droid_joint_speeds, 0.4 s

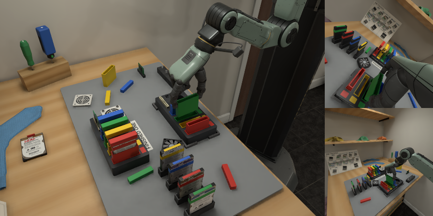R joints 15 1 116 -4 -84 7, 541 -120 124, -6 3 -100, 92 -38 -7, 47, tips 20 13 149, 19 103 150, 8 54 76, -13 52 68. Torso joints 781. Base. Camera 1100 237 649, -59 -48 -65, -64 77 0

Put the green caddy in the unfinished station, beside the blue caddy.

[0.01, -0.02, -0.01, 0.02, 0.05, -0.01, 0.73, 0.000, 0.000, 0.000, 0.000, 0.000, 0.000, 0.000, 0.000, 0.000, 0.000, 0.000, 0.000, 0.000, 0.000, 0.000, 0.000]
